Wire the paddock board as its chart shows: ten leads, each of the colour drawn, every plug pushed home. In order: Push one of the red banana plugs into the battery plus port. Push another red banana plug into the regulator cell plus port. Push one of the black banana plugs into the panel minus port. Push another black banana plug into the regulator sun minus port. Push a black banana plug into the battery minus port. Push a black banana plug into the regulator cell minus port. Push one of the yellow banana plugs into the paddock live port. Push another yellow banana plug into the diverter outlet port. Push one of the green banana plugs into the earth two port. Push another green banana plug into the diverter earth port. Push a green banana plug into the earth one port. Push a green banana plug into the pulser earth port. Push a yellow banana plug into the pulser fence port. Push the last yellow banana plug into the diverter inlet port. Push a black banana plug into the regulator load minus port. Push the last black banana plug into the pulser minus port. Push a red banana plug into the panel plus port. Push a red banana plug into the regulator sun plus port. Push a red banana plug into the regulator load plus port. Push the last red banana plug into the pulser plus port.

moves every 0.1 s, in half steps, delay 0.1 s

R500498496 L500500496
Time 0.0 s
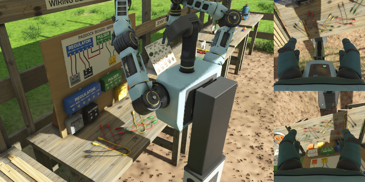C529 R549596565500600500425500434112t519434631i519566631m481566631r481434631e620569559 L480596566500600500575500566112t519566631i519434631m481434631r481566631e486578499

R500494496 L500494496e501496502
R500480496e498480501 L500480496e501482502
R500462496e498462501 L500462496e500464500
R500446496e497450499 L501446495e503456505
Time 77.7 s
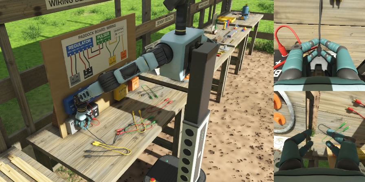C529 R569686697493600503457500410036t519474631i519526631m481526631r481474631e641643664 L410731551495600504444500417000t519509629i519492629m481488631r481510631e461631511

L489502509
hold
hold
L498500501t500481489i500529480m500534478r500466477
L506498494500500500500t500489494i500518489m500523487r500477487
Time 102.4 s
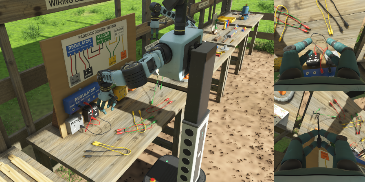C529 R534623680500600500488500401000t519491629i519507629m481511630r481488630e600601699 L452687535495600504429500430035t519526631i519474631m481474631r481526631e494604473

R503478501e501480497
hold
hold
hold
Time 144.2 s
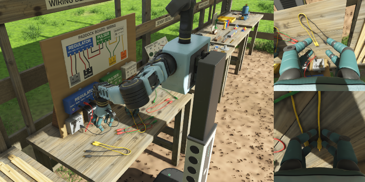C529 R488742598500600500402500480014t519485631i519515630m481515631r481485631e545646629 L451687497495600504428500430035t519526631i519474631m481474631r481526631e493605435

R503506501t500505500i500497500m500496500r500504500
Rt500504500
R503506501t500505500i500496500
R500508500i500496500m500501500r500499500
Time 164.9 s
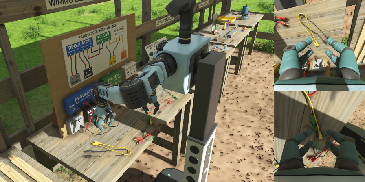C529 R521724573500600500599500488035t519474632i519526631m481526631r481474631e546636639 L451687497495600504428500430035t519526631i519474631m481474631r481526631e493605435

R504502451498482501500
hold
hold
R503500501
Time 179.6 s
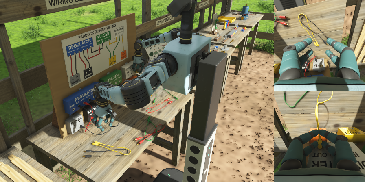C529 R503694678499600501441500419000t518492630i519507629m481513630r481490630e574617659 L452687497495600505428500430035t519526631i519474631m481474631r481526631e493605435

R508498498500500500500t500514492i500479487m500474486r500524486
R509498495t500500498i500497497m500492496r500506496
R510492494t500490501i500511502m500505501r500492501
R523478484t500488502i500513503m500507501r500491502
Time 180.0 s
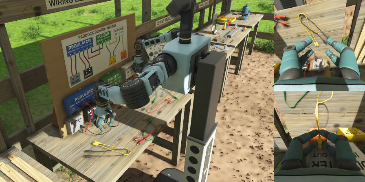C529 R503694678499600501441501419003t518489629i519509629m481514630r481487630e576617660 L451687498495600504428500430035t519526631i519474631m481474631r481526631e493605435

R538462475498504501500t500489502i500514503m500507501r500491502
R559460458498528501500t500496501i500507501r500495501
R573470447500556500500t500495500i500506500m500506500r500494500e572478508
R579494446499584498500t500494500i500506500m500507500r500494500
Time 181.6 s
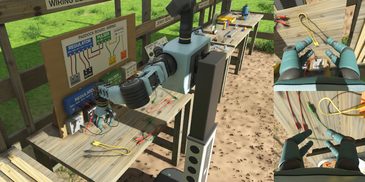C529 R542704661501600500454500589036t518474631i519526631m481526631r481474632e612616658 L451687498495600504428500430035t519526631i519474631m481474631r481526631e493605435

R568534497500612500500
R574536495500614500500
R580538497500614500500
R587540494500612500500
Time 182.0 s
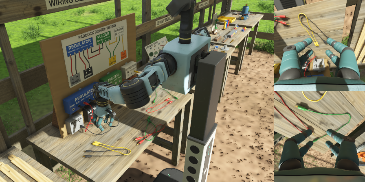C529 R556711661500600500528500596036t518474631i519526631m481526631r481474632e620616655 L451687498495600504428500430035t519526631i519474631m481474631r481526631e493605435

R593542491500610500500
R592548487500602500500
R583554487501590502500
R559558490500566500500
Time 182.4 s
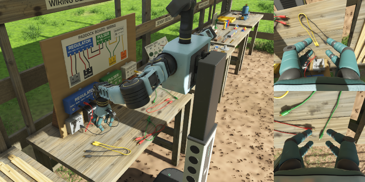C529 R571719660500600500578500562036t518474631i519526631m481526631r481474632e628614651 L451687498495600504428500430035t519526631i519474631m481474631r481526631e493605435

R535556496500542500500
R512540497
R504520500
hold
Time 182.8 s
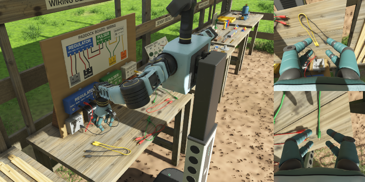C529 R575727659500600499588500547036t518474631i519526631m481526631r481474632e627616651 L451687498495600504428500430035t519526631i519474631m481474631r481526631e493605435

hold
hold
hold
R501514497t500505500i500494500m500494500r500506500
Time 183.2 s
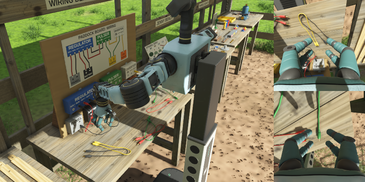C529 R575727659500600500588500547036t518474631i519526631m481526631r481474632e627616651 L451687498495600504428500430035t519526631i519474631m481474631r481526631e493605435

R501528497m500490500
R502542496t500505500m500495500r500506500
R501548495t500505500i500494500m500495500r500506500
R502550496503500501500t500505500i500495500m500497500e465520516
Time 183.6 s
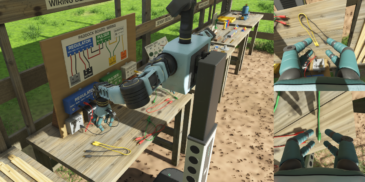C529 R576732659500600500588500547025t518479631i519521631m481519631r481480632e623619653 L451687498495600504428500430035t519526631i519474631m481474631r481526631e493605435

R501546497t500503499i500495498m500494498r500506498
R500538500t500509497i500486495m500485495r500515495
R502530499t500504499i500494498m500495498r500506498
R502522499t500508497i500488496m500489496r500512495
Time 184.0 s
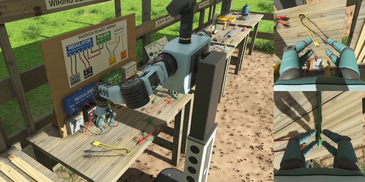C529 R575740659500600501588500547008t518487630i519511629m481510629r481490629e618622655 L451687498495600504428500430035t519526631i519474631m481474631r481526631e493605435

R502514499t500497502i500506503m500507503r500492503
R502512499m500509504r500490504
Rt500500502i500502503m500507503r500492504
R503510501t500499500i500501501m500502501r500498501
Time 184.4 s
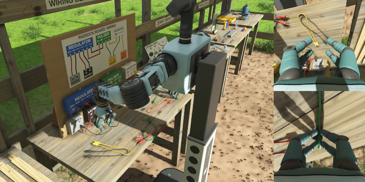C529 R575742658500600500588500547010t518486631i519513631m481515631r481486631e616623656 L451687497495600504428500430035t519526631i519474631m481474631r481526631e493605435

R503506501t500506498i500491497m500491497r500510497
R503508501t500506497i500490496m500489496r500512496
Rt500507498i500490496m500488496r500512496
R504508502t500505498i500492496m500488495r500513495
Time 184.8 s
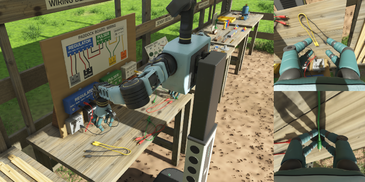C529 R575742658500600500588500547000t518491629i519507629m481513630r481487630e616623656 L451687497495600505428500430035t519526631i519474631m481474631r481526631e493605435

R504510502i500491496m500487495r500514495
Rt500506497i500489495m500486494r500515494
Rt500507497i500488494m500485494r500516493
Rt500508497i500487494m500483493r500518493
Rt500509496i500486493m500482492r500519492
Ri500485492m500481492r500520491
R504504502t500510495i500484491m500480491r500521490
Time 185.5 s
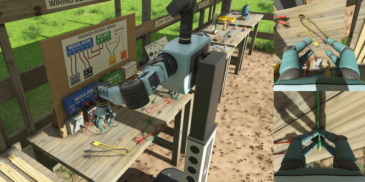C529 R575743658500600500588500547000t518491629i519507629m481512630r481488630e616623656 L451687497495600505428500430035t519526631i519474631m481474631r481526631e493605435

R500478500t500511495i500483490m500479490r500522490
R495444499501494502500t500512494i500482490m500478489r500523489
R484402493501484502500t500513494i500481489m500477488r500524488
R477374486500472500500t500513493i500479488m500476487r500525487
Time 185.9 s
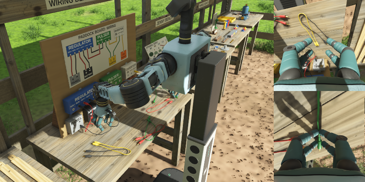C529 R574735658499600500587501550000t518491629i519507629m481512630r481488630e621619654 L451687498495600504428499430035t519526631i519474631m481474631r481526631e493605435

R470356476500462500500t500514493i500478487m500474486r500526486
R462348471499454498500r500527485
R456344473499448498500
R451346473499444498500
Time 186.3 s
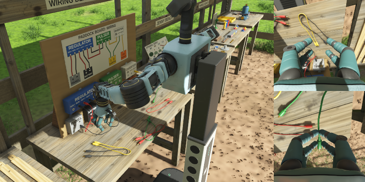C529 R567706654500600501569500572000t518491629i519507629m481512630r481489630e631612649 L451687498495600504428500430035t519526631i519474631m481474631r481526631e493605435

R441350475499442498500t500515493
R429358475499440498500
R412368466499438498500
R400380457497436499500
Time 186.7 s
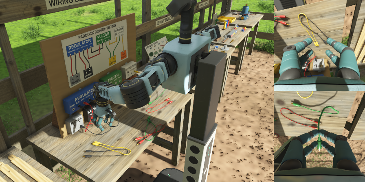C529 R556685650500600501544499590000t519491629i519507629m481512630r481489630e630611650 L451687498495600504428499430035t519526631i519474631m481474631r481526631e493605435

R394392440497434499500
R395402421499434498500i500477486
R403410400499434498500e367492551
R412418385500432500500e357484541
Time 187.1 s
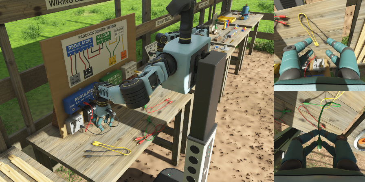C529 R538668638501600500507500600000t519491629i519507629m481512630r481489630e611611659 L451687498495600504428499430035t519526631i519474631m481474631r481526631e493605435

R422424374500428500500e355476526
R432432366500426500500e347474512
R432436366499424498500e340472498
R428442368499422498500e332470477
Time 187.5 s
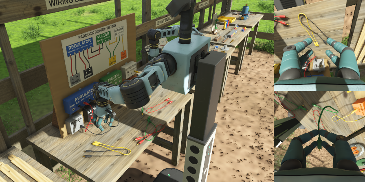C529 R523655613501600501460499592000t519491629i519507629m481512630r481489630e585607662 L451687498495600504428499430035t519526631i519474631m481474631r481526631e493605435

R419448376499420498500e336470460
R409454382497420499500e341474441
R399464390498420501500e356478430
R396480399498422501500
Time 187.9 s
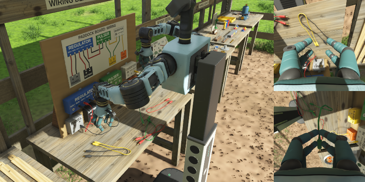C529 R509648595502600502427500568000t519491629i519507629m481512630r481489630e557602653 L451687497495600504428500430035t519526631i519474631m481474631r481526631e493605435

R399516428498422501500
R409554461498424501500
R441592507499424503500
R475614548499426503500
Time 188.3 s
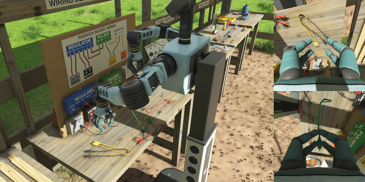C529 R493655586502600502404501530000t519491629i519507629m481512630r481489630e543606643 L451687497495600504428500430035t519526631i519474631m481474631r481526631e493605435

R502626573499426503500e539552535
R515630584501428502500
R519632586501430502500
R517632587501432502500
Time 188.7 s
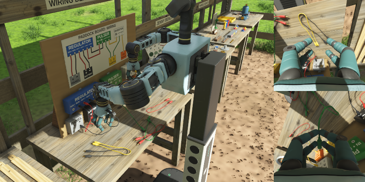C529 R494680601500600503402501482000t519491629i519507629m481512630r481489630e550615649 L451687498495600504428500430035t519526631i519474631m481474631r481526631e493605435

R517632590501434502500
R518632592501436502500
R517632595501440502500e540540513
R515632596501442502500e529538506
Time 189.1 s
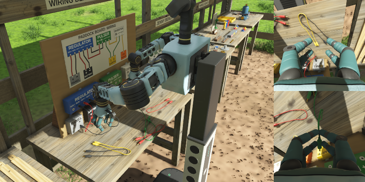C529 R496703617499600502415500447000t519491629i519507629m481512630r481489630e559624653 L451687497495600504428500430035t519526631i519474631m481474631r481526631e493605435

R509630597501446502500e520540498
R503628598501450502500e511546491
R488612598502456503500e494544482
R474592593502464503500
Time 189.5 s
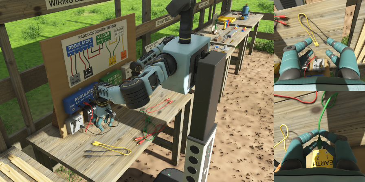C529 R495722632498600502432500426000t519491629i519507629m481512630r481489630e561631651 L451687497495600504428500430035t519526631i519474631m481474631r481526631e493605435

R458560578502476503500
R454532560501486502500
R465512535
hold
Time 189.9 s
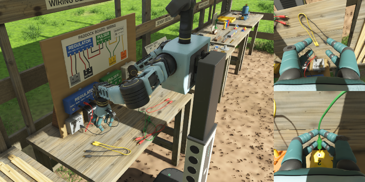C529 R488731643498600502442500419000t519491629i519507629m481512630r481489630e555636646 L451687498495600504428500430035t519526631i519474631m481474631r481526631e493605435

hold
hold
hold
R501498502
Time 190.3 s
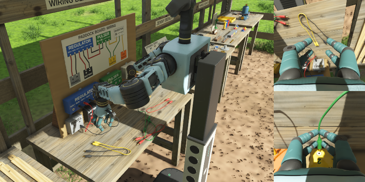C529 R487730644497600502441500419000t519491629i519507629m481512630r481489630e555636646 L451687497495600504428500430035t519526631i519474631m481474631r481526631e493605435

R498498504
R495496508499502498500
R493496509
R493496509
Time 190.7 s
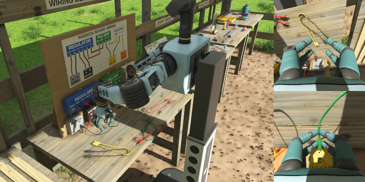C529 R486730645498600502441500419000t519491629i519507629m481512630r481489630e554636645 L451687497495600504428500430035t519526631i519474631m481474631r481526631e493605435

R493498509
R493498509
R492500507
R492500507
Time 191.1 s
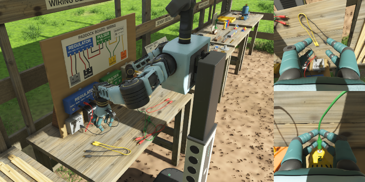C529 R485730646498600501441500420000t519491629i519507629m481512630r481489630e552637644 L451687497495600504428500430035t519526631i519474631m481474631r481526631e493605435

hold
hold
R501498502
hold
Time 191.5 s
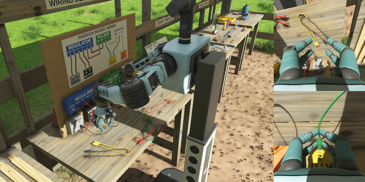C529 R484730646498600501441500420000t519491629i519507629m481512630r481489630e552637643 L451687497495600504428500430035t519526631i519474631m481474631r481526631e493605435

hold
Rt500515492i500476485m500473485r500528484
R499498503t500519489i500471480m500467479r500533479
R496498505t500520488i500470479r500534478
R493500509
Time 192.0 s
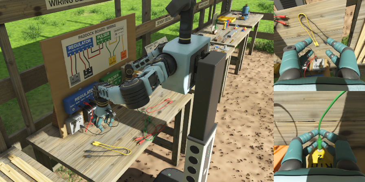C529 R484730647498600501441500420000t519492629i519507629m481512630r481489630e551637642 L451687497495600504428500430035t519526631i519474631m481474631r481526631e493605435

R490500511
R490502511
R489500509
R488500512
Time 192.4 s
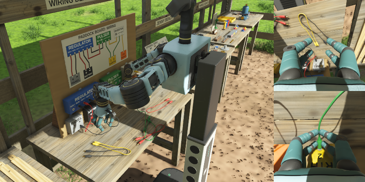C529 R482730648499600501441500419000t519492629i519507629m481512630r481489630e549638640 L451687497495600505428500430035t519526631i519474631m481474631r481526631e493605435

R487500513
R488500512
R492498507501500502500
hold
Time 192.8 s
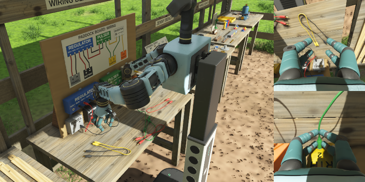C529 R481731648499600501441500420000t519492629i519507629m481512630r481489630e548639639 L451687497495600505428500430035t519526631i519474631m481474631r481526631e493605435

hold
R495498508
R501498502t500517491i500474483m500470482r500530482
R508498498t500505497i500489494m500485493r500515493
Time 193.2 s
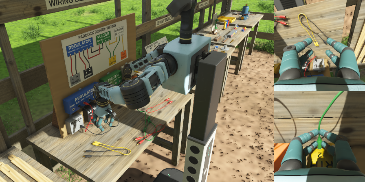C529 R481731648498600502441500419000t519492629i519507629m481512630r481489630e548639639 L451687497495600505428500430035t519526631i519474631m481474631r481526631e493605435

R510496497t500493501i500507501m500502500r500497500
R511492496t500489502i500513502m500508501r500492501
R522478487t500488502i500515502m500509501r500491500
R537462473500496500500t500493501i500510501e534468541
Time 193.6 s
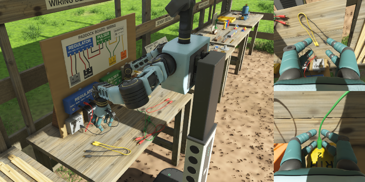C529 R482729648498600502441500420018t519482631i519517631m481518631r481483631e551637643 L451687498495600504428500430035t519526631i519474631m481474631r481526631e493605435

R558454449500482500500t500498500i500503500m500502500r500497500e550460552
R569458433499468498500t500501500r500500501e555462549
R558472445497470499500m500499500r500501500e541476534
R533486469r500501500
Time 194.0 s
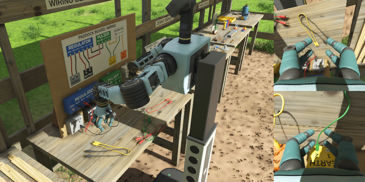C529 R492722638497600502452500412023t519480631i519520631m481520631r481480631e560631651 L451687497495600504428500430035t519526631i519474631m481474631r481526631e493605435

hold
R503498498499498498500
hold
hold
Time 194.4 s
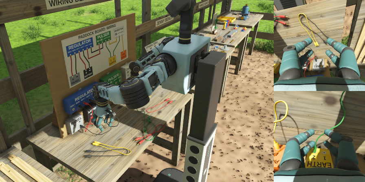C529 R493722637498600501455500411023t519481631i519520631m481520631r481480631e560630652 L451687498495600504428500430035t519526631i519474631m481474631r481526631e493605435

R517498455500472500500t500494500i500506500m500506500r500494500
R530496410499442498500t500493500
R538496380499418498500
R536494376501410497500m500503500e478494490
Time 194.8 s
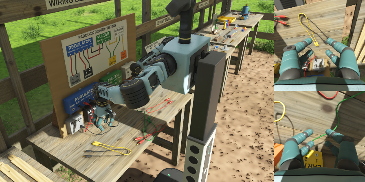C529 R497722626498600501480500402034t519474631i519525631m481525631r481475631e560630651 L451687498495600504428500430035t519526631i519474631m481474631r481526631e493605435

R532496378499406498500e467494484
R530496382499404498500
R526496384499402498500
R525494385499402498500
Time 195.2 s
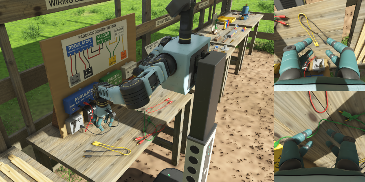C529 R502721605499600500536500407036t519474631i519526631m481526631r481474631e554629648 L451687497495600504428500430035t519526631i519474631m481474631r481526631e493605435

R523496382500402500500
R522496377500404500500
R522496373500406500500e434500439
R521496371499412498500
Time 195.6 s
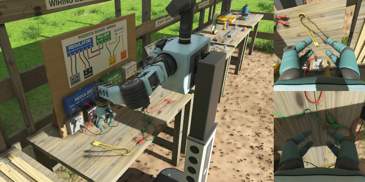C529 R506720584499600500581501442036t519474631i519526631m481526631r481474631e544630640 L451687497495600504428500430035t519526631i519474631m481474631r481526631e493605435

R520502374499422498500
R519512384500434500500
R515530416500454500500
R510544454500474500500
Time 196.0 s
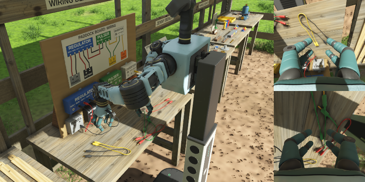C529 R509722564500600500598500480036t519474631i519526631m481526631r481474631e535632627 L451687497495600504428500430035t519526631i519474631m481474631r481526631e493605435

R506536483498488501500
R503520498
hold
hold
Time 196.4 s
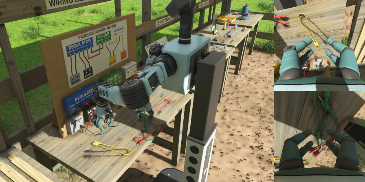C529 R509727562500600500599500485036t519474631i519526631m481526631r481474631e535635624 L451687498495600504428500430035t519526631i519474631m481474631r481526631e493605435

hold
R498510508t500506500i500494500m500494500r500506500
R496522516501498502500t500502500i500497500m500497500r500503500
R494538522501496502500t500508498i500488497m500488497r500512497
